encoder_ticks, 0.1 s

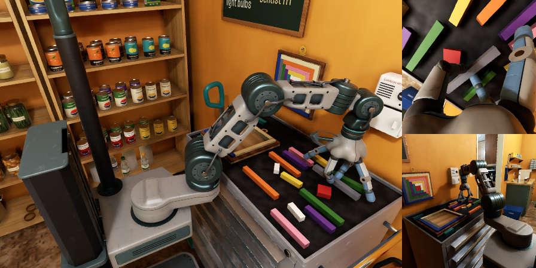R joints 13 9 30 75 10 79 -35, 614 -216 1002, -7 -1 -100, 100 6 -7, 15, tips 0 -17 157, 116 0 145, 0 17 158, -116 0 145. Torso joints 577. Base. Camera -34 -585 1567, 35 77 -54, 90 -43 -2
2192,2151,2387,2896,2160,2948,1651,15,0,-17,157,116,0,145,0,17,158,-116,0,145,577,0,0,2048

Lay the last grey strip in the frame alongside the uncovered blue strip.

2159,2169,2327,2948,2157,2959,1669,0,0,-15,157,115,0,146,0,13,156,-115,0,145,576,0,0,2048
